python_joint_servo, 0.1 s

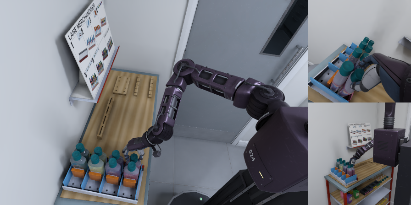R joints 75 53 -110 115 23 -58 108, 482 -161 188, 5 20 -98, 97 -24 0, 36, tips 12 13 105, 20 60 106, 5 62 105, -8 35 47, -18 35 43. Torso joints 891. Base. Camera 521 213 954, -15 -66 -73, -99 10 12
arm.servo_j([1.301, 0.922, -1.913, 2.009, 0.407, -1.009, 1.887])
arm.gripper.move(0.036)
arm.move_thumb(0.012, 0.013, 0.105)
arm.move_index(0.020, 0.060, 0.106)
arm.move_middle(0.005, 0.062, 0.105)
arm.move_ring(-0.008, 0.035, 0.047)
arm.move_little(-0.018, 0.035, 0.043)
torso.move(0.891)
base.move(0.000, 0.000, 0.000)

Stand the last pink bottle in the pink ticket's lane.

arm.gripper.move(0.057)
arm.move_thumb(0.012, 0.004, 0.105)
arm.move_index(0.020, 0.073, 0.105)
arm.move_middle(0.005, 0.073, 0.105)
arm.move_ring(-0.008, 0.034, 0.052)
arm.move_little(-0.018, 0.034, 0.047)
